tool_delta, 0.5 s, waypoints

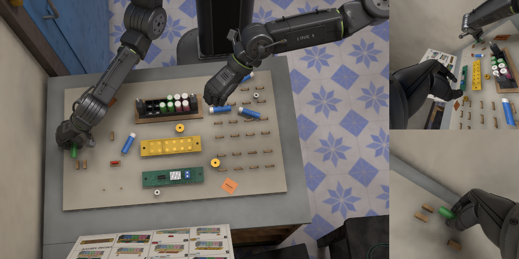R -432 1338 407, 0 98 -19, -100 0 -3, 11, tips 13 23 104, 13 56 105, 5 37 62, -8 33 55, -18 33 50. L -11 1162 478, -10 98 -20, 79 20 58, 11, tips 13 -23 105, 13 -56 106, 5 -37 62, -8 -34 55, -18 -33 50. Base. Camera 1364, -5 95 32, 100 6 0

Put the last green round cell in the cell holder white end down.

R500500502500500500499t500502500i500497500m500500500r500501499l500500500 L500500500500500500501t500500500i500500500m500500500r500500500l500500500 B500500500
